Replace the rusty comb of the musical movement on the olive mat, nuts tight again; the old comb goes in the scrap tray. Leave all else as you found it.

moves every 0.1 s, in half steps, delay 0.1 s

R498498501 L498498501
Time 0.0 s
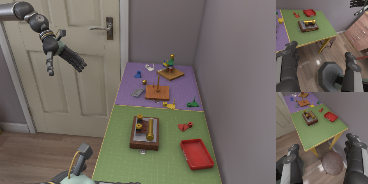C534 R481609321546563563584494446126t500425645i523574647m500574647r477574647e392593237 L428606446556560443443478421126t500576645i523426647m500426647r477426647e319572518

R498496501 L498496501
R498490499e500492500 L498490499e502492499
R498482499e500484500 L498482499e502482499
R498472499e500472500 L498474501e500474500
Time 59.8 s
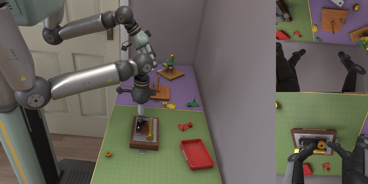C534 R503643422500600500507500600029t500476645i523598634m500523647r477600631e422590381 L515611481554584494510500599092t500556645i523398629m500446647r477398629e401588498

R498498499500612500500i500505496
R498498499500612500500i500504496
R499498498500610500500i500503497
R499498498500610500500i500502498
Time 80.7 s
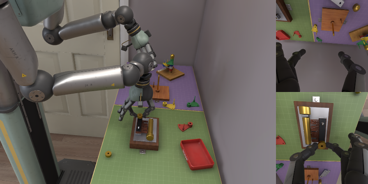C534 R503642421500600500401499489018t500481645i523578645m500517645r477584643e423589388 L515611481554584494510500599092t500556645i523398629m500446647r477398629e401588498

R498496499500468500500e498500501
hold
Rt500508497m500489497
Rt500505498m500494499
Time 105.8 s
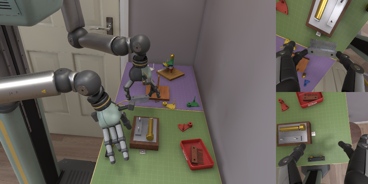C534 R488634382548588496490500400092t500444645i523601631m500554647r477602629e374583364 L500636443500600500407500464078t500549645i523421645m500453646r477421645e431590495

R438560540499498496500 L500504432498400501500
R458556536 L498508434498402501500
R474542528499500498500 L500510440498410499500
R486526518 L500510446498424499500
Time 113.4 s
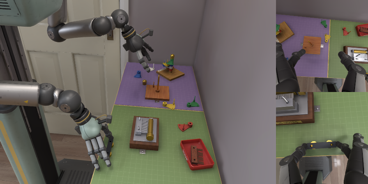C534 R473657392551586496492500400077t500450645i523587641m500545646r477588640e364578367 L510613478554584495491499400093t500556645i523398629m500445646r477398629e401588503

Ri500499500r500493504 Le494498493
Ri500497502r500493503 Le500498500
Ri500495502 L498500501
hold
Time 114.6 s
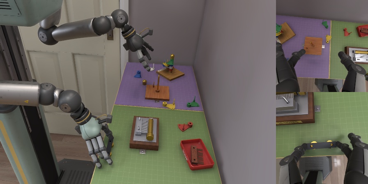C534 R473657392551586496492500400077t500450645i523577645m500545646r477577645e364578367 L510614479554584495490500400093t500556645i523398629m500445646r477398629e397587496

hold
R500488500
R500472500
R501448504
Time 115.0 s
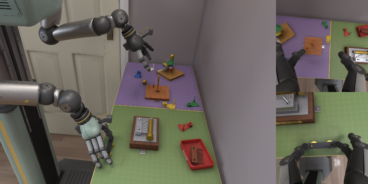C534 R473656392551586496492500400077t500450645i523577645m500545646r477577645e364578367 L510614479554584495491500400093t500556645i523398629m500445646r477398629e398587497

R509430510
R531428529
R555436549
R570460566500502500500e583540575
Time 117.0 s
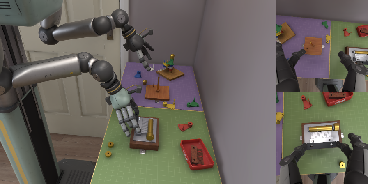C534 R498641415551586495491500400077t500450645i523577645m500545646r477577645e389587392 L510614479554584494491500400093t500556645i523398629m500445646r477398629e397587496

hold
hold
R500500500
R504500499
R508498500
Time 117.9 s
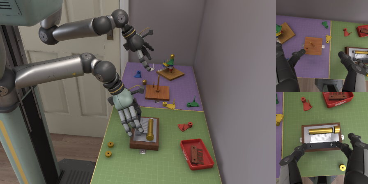C534 R501641415551586495491500400077t500450645i523577645m500545646r477577645e392587392 L510614479554584494490500400093t500556645i523398629m500445646r477398629e397587496

R504506499
R500508500
R498508501
R498510499
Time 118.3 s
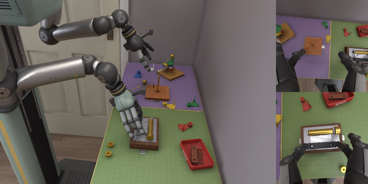C534 R502643415551586495490500401077t500450645i523577645m500545646r477577645e394588390 L510614479554584494491500400093t500556645i523398629m500445646r477398629e398588497

R498510499
R498510499
R498508499
R498508499
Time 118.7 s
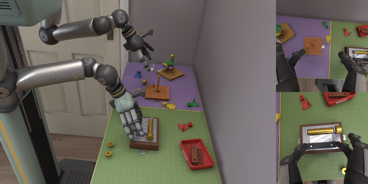C534 R502645415551586495490500401077t500450645i523577645m500545646r477577645e393588390 L510614479554584494490500400093t500556645i523398629m500445646r477398629e398588497

R498508499
R498506501
hold
hold
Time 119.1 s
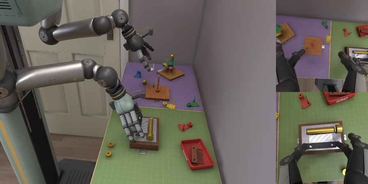C534 R502646415551586495490500401077t500450645i523577645m500545646r477577645e393588390 L510614479554584494490500400093t500556645i523398629m500445646r477398629e398588497

hold
Rt500505500m500492500
Rt500499500m500499500
Rm500501500
Rt500499500
R499500498m500501500
Rt500498500i500502499m500501500r500502499
R499494498t500497500i500503499m500502500r500503499
R498482499
R498478501t500497500i500507497m500503500r500507497e511504478
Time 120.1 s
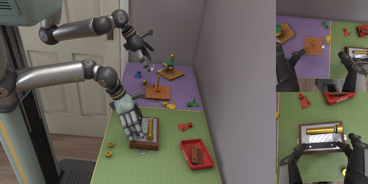C534 R502646415551586495490500401083t500448645i523578644m500548646r477579644e393588390 L510614479554584494491500400093t500556645i523398629m500445646r477398629e398588497

R501486502t500496500i500514492m500505500r500513493e525512447
Rt500495500i500516490m500506500r500514492e536514428
Ri500515490m500504500r500513491e541512422
R499498498502500499500t500498500i500510492r500510492e542506426
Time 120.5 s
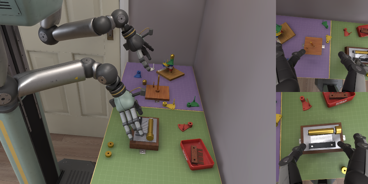C534 R502644415551586495490500400091t500444645i523591638m500552647r477591638e398590381 L510614479554584494490500400093t500556645i523398629m500445646r477398629e397587496

Ri500507495r500508494e558506409
Rt500502500e557500420 Le506502513
Rt500503500e549494439 Le505500509
R500494500500498500500m500498500r500501499e550490442
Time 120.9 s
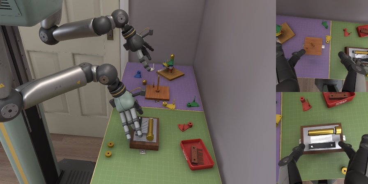C534 R502644415551586495490500401094t500442645i523602629m500554646r477602630e408591366 L510614479554584495491500400093t500556645i523398629m500445646r477398629e398588498

R498472499496492501500t500505500m500495500e558488449
R495448497488480503500t500508500m500491500e573484455 Le504500505
R488456495475454509500t500510500i500501499m500489500e572478451 Le504500507
R483476492463430515500t500509500m500489500e557472443 Le502500501
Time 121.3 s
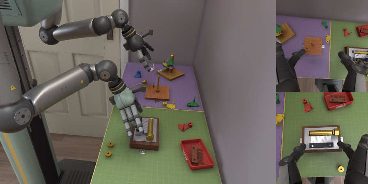C534 R501638414551586495497496400086t500446645i523602630m500550646r477601631e421588354 L510614479554584495491500400093t500556645i523398629m500445646r477398629e398588498

R480490489457418516500t500507500m500489500
R480494487457414516500t500506500m500488500
R478496489461414517500t500507500m500488500
R478498489463414516500t500507500m500488500
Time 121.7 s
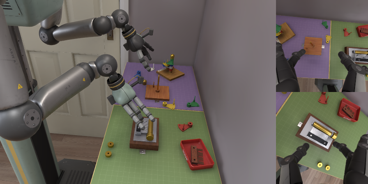C534 R498636412544590495552470420064t500455645i523601630m500536646r477601631e429583343 L510614479554584494490500400093t500556645i523398629m500445646r477398629e397588497

R479500491464414514500t500509500m500495500
R478500489464410514500t500510500m500495500
R480502489467410515500t500511500
R480502489469410515500t500501500i500501499
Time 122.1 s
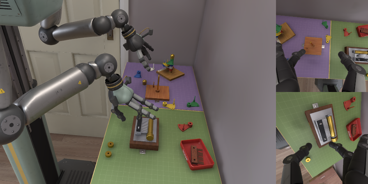C534 R493636409536593496591464480046t500463645i523601630m500527647r477601631e419584341 L510614479554584494490500400093t500556645i523398629m500445646r477398629e397588497

R478504489471410514500t500504499i500499500m500492498r500500499
R478504489473408514500i500501499m500499500r500502498
R478504489475408513500t500506499i500502498m500501500r500502498
R480506489477408513500t500505500
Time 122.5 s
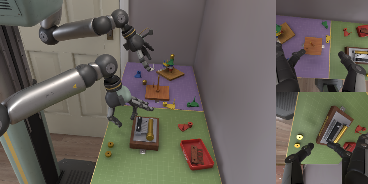C534 R489637407528596497584477549035t500469645i523599633m500521646r477599632e407586346 L510614479554584495490500400093t500556645i523398629m500445646r477398629e398588497

R480508489478408512500t500501500m500499500
R480508489478406512500t500503499i500501499m500493498r500501499
R480508489481406514500t500502500i500503497m500501500r500503497
R480508489483406513500i500504496m500503501r500504496e471504545
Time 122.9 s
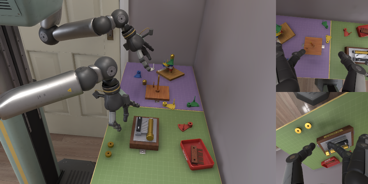C534 R485638404521598498533495594032t500472645i523599632m500522646r477600632e398588355 L510614479554584495490500400093t500556645i523398629m500445646r477398629e398588497

R478510489485404513500i500504496r500504496e473502545
R478510489487404512500r500503498e478502548
R478510489489402511500e481502553
R480510489491404511500r500503497e485500552
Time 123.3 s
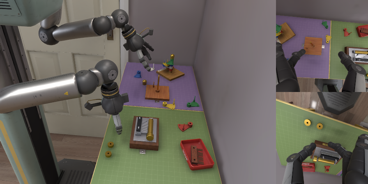C534 R481641402512599499463506593033t500474645i523599633m500524647r477600632e392589366 L510614479554584495491500400093t500556645i523398629m500445646r477398629e398587496

R480516487493404512500e490498553
R480520489495406512500e496498547
R481528491497414511500e500500531
R483536490498424509500e506502515
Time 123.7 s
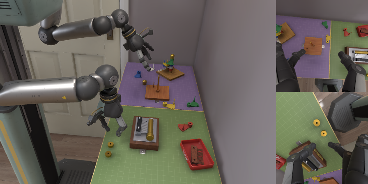C534 R477644399504600500411504546033t500474645i523598633m500524647r477602629e390589377 L510614479554584494490500400093t500556645i523398629m500445646r477398629e397587496

R490534492499452504500e509502495
R495528497501480502500e508502483
R498516499
hold
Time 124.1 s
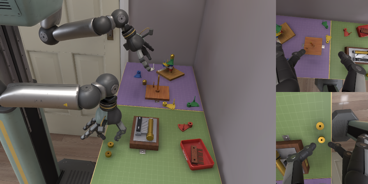C534 R474651398500600500400500509033t500474645i523598633m500524647r477603629e392589377 L510614479554584494490500400093t500556645i523398629m500445646r477398629e398588497

R498500501
hold
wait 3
R500506500
R499514498
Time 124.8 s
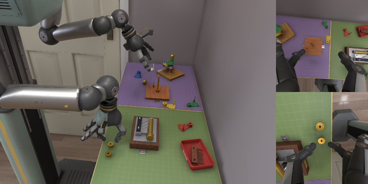C534 R474652398500600500400500509033t500474645i523598633m500524647r477603629e392589376 L510614479554584495490500400093t500556645i523398629m500445646r477398629e398588497

R498524499
R498528499
R498522499
R498512501
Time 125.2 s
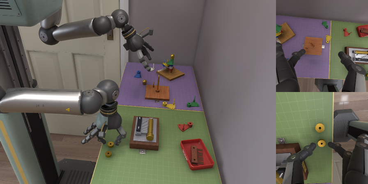C534 R474657398500600500400500509033t500474645i523598633m500524647r477603629e393590371 L510614479554584495490500400093t500556645i523398629m500445646r477398629e398588497

R499504502
hold
hold
Rt500501500m500498500
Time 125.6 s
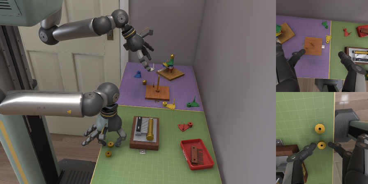C534 R474659398500600500400500509033t500474645i523598633m500524647r477603629e394590369 L510614479554584494490500400093t500556645i523398629m500445646r477398629e398588497

Rt500504500m500495500
Rm500495500
Rt500504500m500495500
Rt500504500m500496500
Rt500501500m500498499
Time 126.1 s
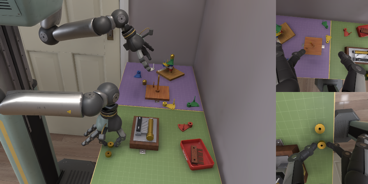C534 R474659398500600500400500509024t500477645i523598633m500520647r477603629e394590369 L510614479554584495490500400093t500556645i523398629m500445646r477398629e398588497

Rt500504499i500503497m500493498r500498502
Rt500507498i500499500m500488496r500494505
Rt500509497i500496503m500486495
Ri500495504r500494505
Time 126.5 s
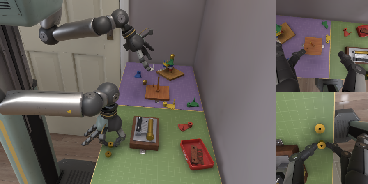C534 R474659398500600500400500509019t500479644i523597634m500516646r477601631e394590369 L510614479554584495490500400093t500556645i523398629m500445646r477398629e398588497

Rt500510497i500496503m500487495r500494505
Rt500509497r500493505
Ri500498501r500493505
R500496500r500493504
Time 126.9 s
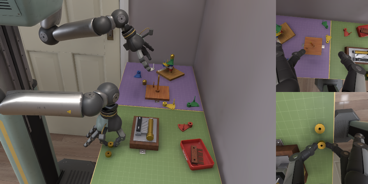C534 R474659398500600500400500509018t500480644i523591639m500516646r477593637e394590369 L510614479554584495490500400093t500556645i523398629m500445646r477398629e398588497

R500488500i500498501r500493504
R498478501i500496502r500493504
R497458503i500495503r500493504
R501440504500496500500
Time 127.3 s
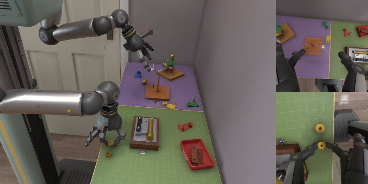C534 R475657398500600500400500509018t500480644i523588641m500516646r477585642e393590372 L510614479554584495490500400093t500556645i523398629m500445646r477398629e398588497

R517430518500486500500i500496502
R536430534500476500500
R555442547500466500500e556502551
R565458555498458501500i500498501r500499500e567504519
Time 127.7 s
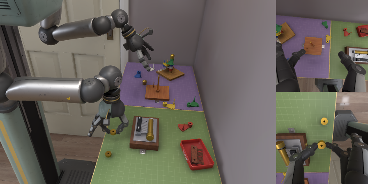C534 R478643401500600501400500500018t500480644i523582643m500516646r477580644e395589388 L510614479554584495491500400093t500556645i523398629m500445646r477398629e398588497

R570472559498454501500e576506498
R570484559500454500500e579504493
R560492552502460499500i500498501r500498501e571500493
R552496546501466498500e561496496
